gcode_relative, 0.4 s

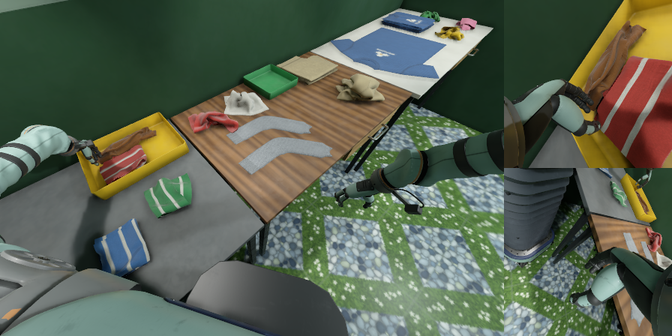R 423 -209 853, 0 -24 -97, 2 97 -24, 53, tips 13 7 104, 18 72 106, 3 72 105. L 396 716 844, -7 -7 -100, -74 -66 10, 26, tips 8 -17 104, 17 -60 106, 4 -52 105. Base. Head 14 49. Camera 121 21 1382, 56 16 -81, 25 -97 -2

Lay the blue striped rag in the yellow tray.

T1 G91 G1 X0.0 Y0.0 Z0.0 A0.0 B0.0 C0.0 S53.0
T2 G91 G1 X-28.9 Y-12.5 Z31.9 A0.7 B-0.6 C-8.3 S25.9
